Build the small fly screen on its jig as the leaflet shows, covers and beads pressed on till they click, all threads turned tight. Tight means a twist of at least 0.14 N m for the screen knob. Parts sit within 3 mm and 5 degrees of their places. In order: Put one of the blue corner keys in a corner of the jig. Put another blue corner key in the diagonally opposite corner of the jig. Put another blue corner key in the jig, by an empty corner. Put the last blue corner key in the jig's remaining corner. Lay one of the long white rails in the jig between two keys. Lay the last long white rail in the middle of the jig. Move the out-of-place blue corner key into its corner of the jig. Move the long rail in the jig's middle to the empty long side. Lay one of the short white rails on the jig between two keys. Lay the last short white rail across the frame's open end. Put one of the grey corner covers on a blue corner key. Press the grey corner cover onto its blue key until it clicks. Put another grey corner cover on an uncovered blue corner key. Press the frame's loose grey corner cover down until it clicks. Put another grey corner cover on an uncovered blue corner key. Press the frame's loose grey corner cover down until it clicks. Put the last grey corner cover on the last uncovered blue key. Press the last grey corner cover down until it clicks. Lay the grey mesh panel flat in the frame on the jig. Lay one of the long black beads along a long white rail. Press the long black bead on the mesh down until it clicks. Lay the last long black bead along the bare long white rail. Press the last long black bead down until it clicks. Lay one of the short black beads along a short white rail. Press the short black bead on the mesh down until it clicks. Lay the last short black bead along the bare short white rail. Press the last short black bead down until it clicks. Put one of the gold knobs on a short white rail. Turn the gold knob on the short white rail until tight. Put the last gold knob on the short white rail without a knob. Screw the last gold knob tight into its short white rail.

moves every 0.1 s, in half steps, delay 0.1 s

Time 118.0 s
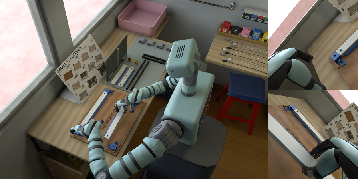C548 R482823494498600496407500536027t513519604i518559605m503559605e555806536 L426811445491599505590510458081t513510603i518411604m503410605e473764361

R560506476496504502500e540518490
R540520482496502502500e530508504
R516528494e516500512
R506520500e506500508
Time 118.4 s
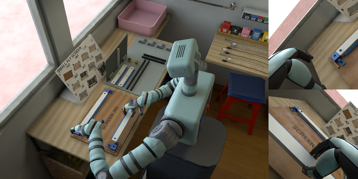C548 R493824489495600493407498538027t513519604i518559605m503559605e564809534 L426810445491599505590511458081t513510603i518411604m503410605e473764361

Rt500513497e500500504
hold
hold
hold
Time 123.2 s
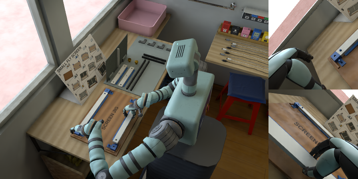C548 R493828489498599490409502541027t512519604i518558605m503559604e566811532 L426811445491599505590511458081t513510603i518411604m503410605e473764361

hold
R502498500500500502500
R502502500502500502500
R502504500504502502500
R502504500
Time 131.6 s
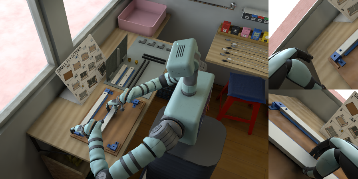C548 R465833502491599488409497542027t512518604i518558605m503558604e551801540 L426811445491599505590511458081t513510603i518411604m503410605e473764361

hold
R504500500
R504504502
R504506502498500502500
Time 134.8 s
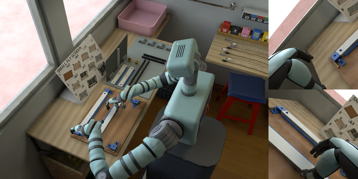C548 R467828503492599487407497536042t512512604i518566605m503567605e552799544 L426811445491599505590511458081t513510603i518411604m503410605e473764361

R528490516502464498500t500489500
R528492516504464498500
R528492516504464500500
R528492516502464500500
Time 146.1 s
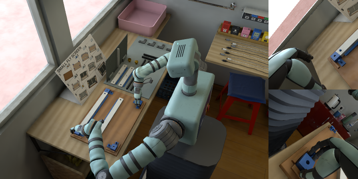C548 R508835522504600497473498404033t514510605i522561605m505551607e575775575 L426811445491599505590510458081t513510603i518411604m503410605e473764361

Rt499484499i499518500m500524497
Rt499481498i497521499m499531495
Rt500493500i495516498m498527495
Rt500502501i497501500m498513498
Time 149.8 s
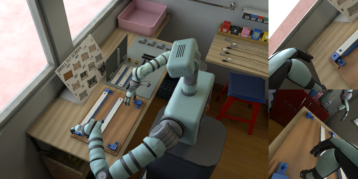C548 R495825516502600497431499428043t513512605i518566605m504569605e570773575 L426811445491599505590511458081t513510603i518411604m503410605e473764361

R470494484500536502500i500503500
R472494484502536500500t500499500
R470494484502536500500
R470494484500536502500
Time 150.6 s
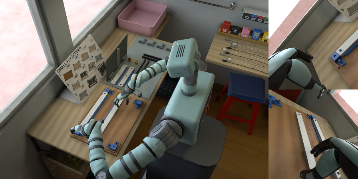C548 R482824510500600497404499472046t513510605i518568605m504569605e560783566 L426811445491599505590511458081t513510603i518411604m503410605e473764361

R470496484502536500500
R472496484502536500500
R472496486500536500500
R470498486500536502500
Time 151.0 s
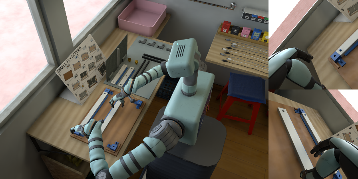C548 R474823506500600498400500503046t513510605i518568605m504569605e553789558 L426811445491599505590510458081t513510603i518411604m503410605e473764361

R470500484502536500500
R472502484502536500500
R478510488502530500500
R484518492502518500500
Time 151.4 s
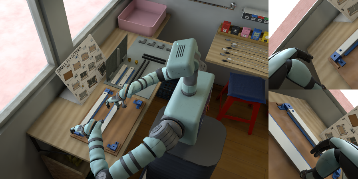C548 R467824503500600499405500530046t513510605i518568605m504569605e545793547 L426811445491599505590511458081t513510603i518411604m503410605e473764361

R492516494500508500500
R498506498
hold
hold
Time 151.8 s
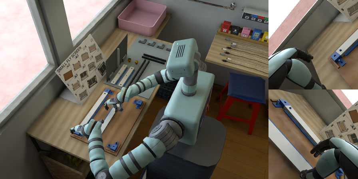C548 R465828502500600499407500536046t513510605i518568605m504569605e543795542 L426811445491599505590511458081t513510603i518411604m503410605e473764361

R504500500
R504516500
R504532500502500502500
R504534502
R504526502
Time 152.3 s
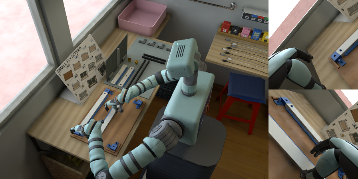C548 R465830502500600500407500536046t513510605i518568605m504569605e544795542 L426811445491599505590511458081t513510603i518411604m503410605e473764361

R502514502
hold
hold
hold
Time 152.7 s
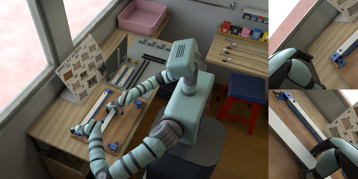C548 R465836502499600500407499536046t513510605i518568605m504569605e545796542 L426811445491599505590511458081t513510603i518411604m503410605e473764361

Rt500505500i500495500m500495500
hold
Rt500505500i500495500m500495500
Rt500504500i500495500m500501500
Rt500504500i500495500m500501500
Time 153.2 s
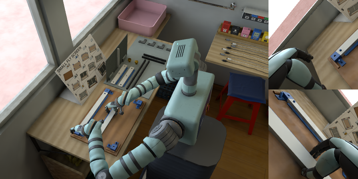C548 R465836502499600500407499536036t513515605i518563605m504564605e545796542 L426811445491599505590511458081t513510603i518411604m503410605e473764361

Rt500504500i501500500
Rt500504499i500497499m500497499
Rt500507498i500496499m500496499
R502486500t501508498i499494499m500495499
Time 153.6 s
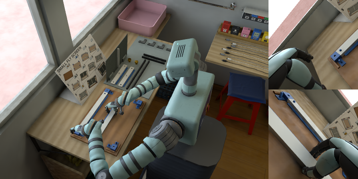C548 R465836502499600500407499536032t513518604i518561605m504564605e545796542 L426811445491599505590511458081t513510603i518411604m503410605e473764361

R502464500t501508499i500494499m500496500
R514446496t501508499i500492499m500497500e494492506
R534436486t501510498i500491498m500497500
R554442478498500500500t501512497i499490498m500496499
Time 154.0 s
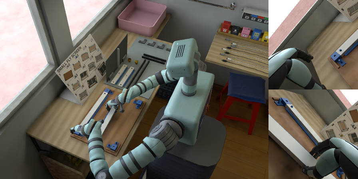C548 R467828501499600500407499536028t513519604i518560605m504560604e545796542 L426811445491599505590510458081t513510603i518411604m503410605e473764361

R572460470496500502500t501513497i499489498
R582478464496500502500t501514497
R584492464496500500500e542532484
R574504468e540526488
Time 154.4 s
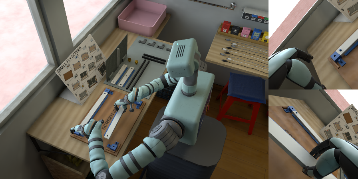C548 R480821495498600498406499535027t513520604i517560606m504560604e551801540 L426811445491599505590511458081t513510603i518411604m503410605e473764361

R560516474498500500500
R542524482
R524528492
R510522498
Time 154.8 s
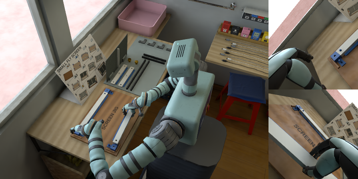C548 R493825489497600497406499535027t512520604i517560606m504560604e559806538 L426811445491599505590511458081t513510603i518411604m503410605e473764361

R504510500
hold
hold
R502496500496502502500
R504496500496504504500
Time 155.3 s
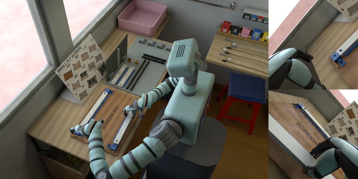C548 R493827489498600496406499535027t512520604i517560606m504560604e561806539 L426811445491599505590510458081t513510603i518411604m503410605e473764362

R504498502496504506500
R502498502496504506500
R502496500496502504500
hold
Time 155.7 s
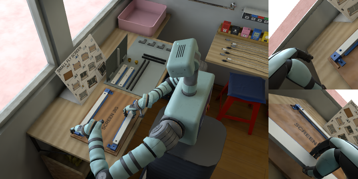C548 R493827489494600493408497538027t512520604i517560606m504560604e562806539 L426811445491599505590511458081t513510603i518411604m503410605e473764361

hold
R502498502
hold
hold
R504498502498500502500
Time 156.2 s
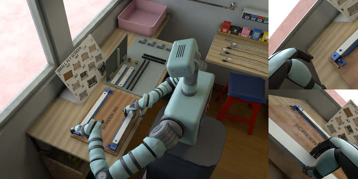C548 R493827489493599492408497538027t512520604i517560606m504560604e563806540 L426811445491599505590511458081t513510603i518411604m503410605e473764361

R504500502496500502500
R502500502494500502500
R502500502494500502500
R504502502496500502500
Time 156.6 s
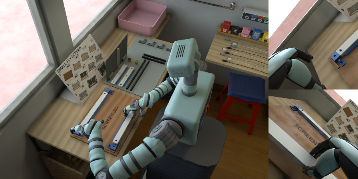C548 R494828489492599490408497538027t512520604i517560606m504560604e563806541 L426811445491599505590511458081t513510603i518411604m503410605e473764361

R504506502e500494512
R502508500
R500508500
R502506500
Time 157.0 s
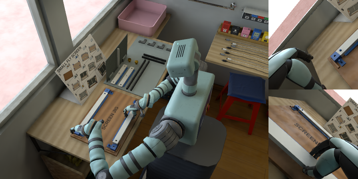C548 R494830489492599488408497538027t512520604i517560606m504560604e564805543 L426811445491599505590511458081t513510603i518411604m503410605e473764361

R504506500
R502508500
R502508502
R502506502
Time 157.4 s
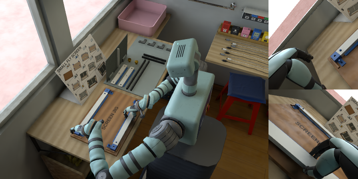C548 R494832489492599488408497538027t512520604i517560606m504560604e564805543 L426811445491599505590511458081t513510603i518411604m503410605e473764361

R502506502
R502510502498500500500
R502514502
hold
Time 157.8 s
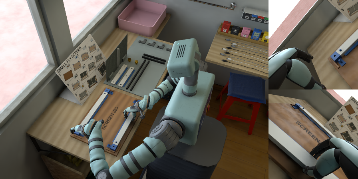C548 R494833489491599488408496538027t512520604i517559606m504560603e565805544 L426810445491599505590511458081t513510603i518411604m503410605e473764362

R502498502
hold
hold
hold
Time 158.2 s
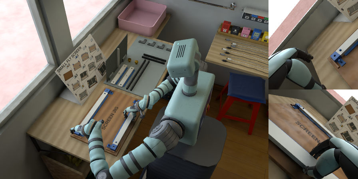C548 R493833489491599488408497538027t513519604i517559606m504559604e565805544 L426811445491599505590510458081t513510603i518411604m503410605e473764362

hold
hold
R502500498
hold
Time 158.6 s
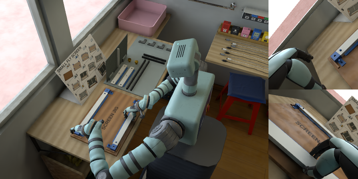C548 R493833489491599488408497538027t513519604i517559606m504559604e565805544 L426811445491599505590511458081t513510603i518411604m503410605e473764362

R502500496
hold
R502502498
R502500498498500502500
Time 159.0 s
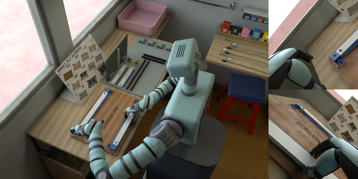C548 R493833489492599488408497539027t512519604i517559606m504559604e565805543 L426811445491599505590511458081t513510603i518411604m503410605e473764362

R502500500496500502500
R504502500496500502500
R504502500
R504502502498500502500
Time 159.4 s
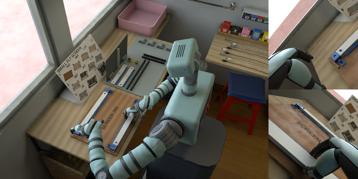C548 R493834489491599486408497539027t512519604i517559606m503560604e565805544 L426811445491599505590511458081t513510603i518411604m503410605e473764361

R504502504
R504502504498500502500
R504502502
hold
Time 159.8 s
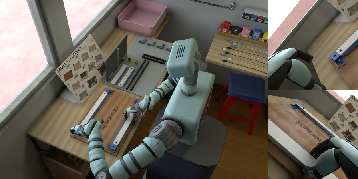C548 R494835489489598485408496539027t512519604i517559606m504559604e566805545 L426811445491599505590511458081t513510603i518411604m503410605e473764361

hold
R502498502m500496499
hold
R502498500
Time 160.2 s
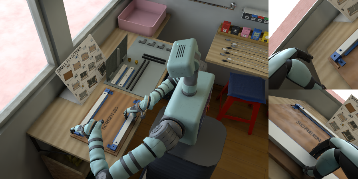C548 R494835489489598485408496539027t512520604i517559606m504559604e566805545 L426811445491599505590510458081t513510603i518411604m503410605e473764362

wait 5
Rt501510498i500493498m500497500
R504500502t500503500i500498500m500499500
R504502502t500499500i500501500m500501500
Rt500499500i500501500m500502500
Rt500498500i500502500m500503500
Rt500498500i500502500m500503501
Rt500494500i500507500m500507501
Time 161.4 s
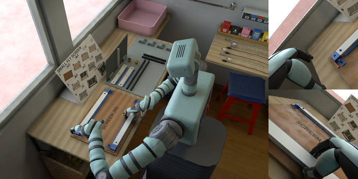C548 R494835489489598485408496539031t512517605i518562606m504561603e567805545 L426811445491599505590511458081t513510603i518411604m503410605e473764361

Ri500505500m500508502
Rm500510502
Rm499508502
Ri500500499
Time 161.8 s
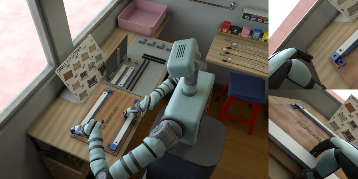C548 R494835489489598485408496539042t512512605i518567606m504567605e567805545 L426811445491599505590511458081t513510603i518411604m503410605e473764362

Rm500499500
Rm500495500
hold
R502494500
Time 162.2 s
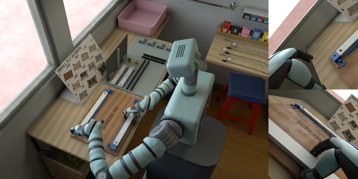C548 R494835489489598485408496539044t512512605i518567605m503570606e567805545 L426811445491599505590511458081t513510603i518411604m503410605e473764362

R502490500m500497499
R502482500
R502470500
R500460506500498500500
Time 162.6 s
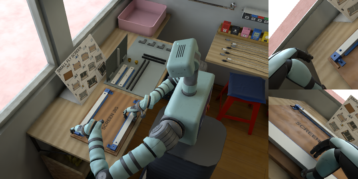C548 R494833489489598485408496539042t512512605i518567605m503566605e566805545 L426811445491599505590511458081t513510603i518411604m503410605e473764361

R490458528502492504500
R478464554506486508500t501499500m500501500e488456560
R468476578508480510500e496434584
R462488594510474512500e510422590
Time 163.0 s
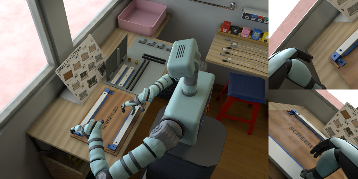C548 R490825497487598487405491531043t513511605i518567605m503567605e565800551 L426811445491599505590511458081t513510603i518411604m503410605e473764361

R460496598510474514500e518422580
R460498598508474514500
R460498596506472516500
R460496596506472516500
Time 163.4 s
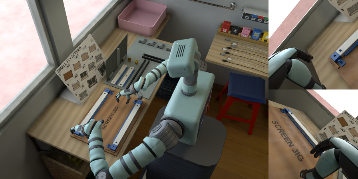C548 R482825517481598490403482513043t513511605i518567605m503567605e568783568 L426811445491599505590511458081t513510603i518411604m503410605e473764361

R458498596506474516500
R458498596504474516500
R460498596502472518500
R460498594502472518500
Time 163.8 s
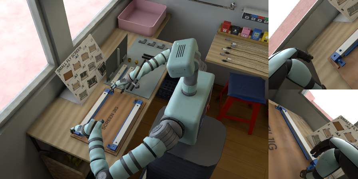C548 R471825541470595489405469489043t513511605i518567605m503567605e570770577 L426811445491599505590511458081t513510603i518411604m503410605e473764361

R458498596502474518500
R460498594502476518500e420428492
R466500586502480516500
R474508566500482510500
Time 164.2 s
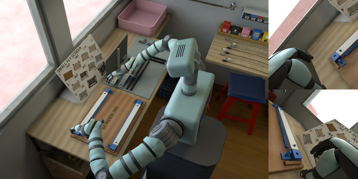C548 R462825560461591485413458473043t513511605i518567605m503567605e558752578 L426810445491599505590511458081t513510603i518411604m503410605e473764361

R484518542500488506500
R492520522500494504500
R500512508
R502502500
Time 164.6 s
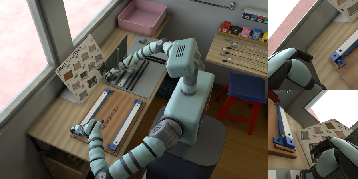C548 R458829571458589480419453464043t513511605i518567605m503567605e548755574 L426811445491599505590510458081t513510603i518411604m503410605e473764361

R502498498500500500500
hold
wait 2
R502498498
R502506496
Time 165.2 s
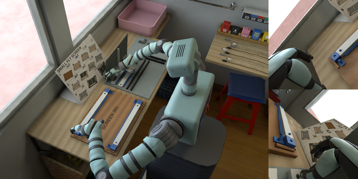C548 R458830571458589480419453464043t513511605i518567605m503567605e548756573 L426811445491599505590510458081t513510603i518411604m503410605e473764361

R500514494
R500512496
R500506498
R502504498t499500500
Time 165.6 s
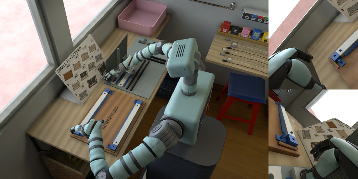C548 R458832570458588480419453464043t513511604i518567605m503567605e547758572 L426811445491599505590511458081t513510603i518411604m503410605e473764361

hold
R508504496
R514502492t499498500
R518502492
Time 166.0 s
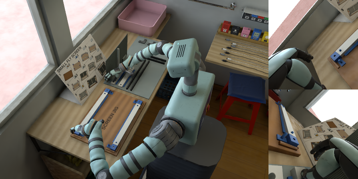C548 R458832570458589481419454464041t512514604i518567605m503567605e548758572 L426811445491599505590511458081t513510603i518411604m503410605e473764361

R522500492t503495500
R524500492t504493501
R524500492t504492501
R522500492t504492501
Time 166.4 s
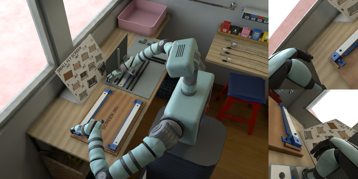C548 R462833568458589480419454464039t511515604i518567605m503567605e552757575 L426811445491599505590511458081t513510603i518411604m503410605e473764361

R522500494t504491500
R522502494t504491500
R520502494t504490500
R506502498
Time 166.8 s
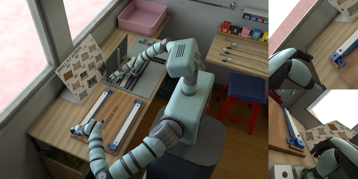C548 R465832567458589481419453464040t512514604i518567605m503567605e555757576 L426811445491599505590510458081t513510603i518411604m503410605e473764361

R492502502t504489501
R484502504t503489500
R482502506t501490500
R490500504t498493500
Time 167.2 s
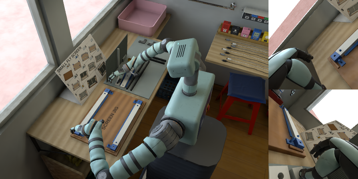C548 R465832567458589480419454464044t516511605i518567605m503567605e554757576 L426810445491599505590511458081t513510603i518411604m503410605e473764361

R498494500t495496500
R502482502t493498500
R502470502t492500500
R502474498t495503500
